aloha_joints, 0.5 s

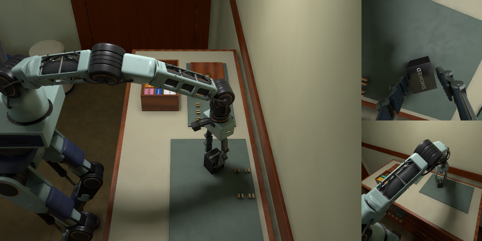R joints 23 64 34 62 -35 62 -24, 669 -79 86, 0 -1 -100, -56 83 -1, 63. Torso joints 368. Base. Camera 528 -906 1077, 1 71 -71, 100 -1 1
[0.410, 1.125, 0.592, 1.087, -0.611, 1.090, -0.413, 0.46, 0.368, 0.000, 0.000, 0.000]

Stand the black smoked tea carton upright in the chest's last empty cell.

[0.410, 1.125, 0.592, 1.090, -0.611, 1.088, -0.413, 0.27, 0.368, 0.000, 0.000, 0.000]
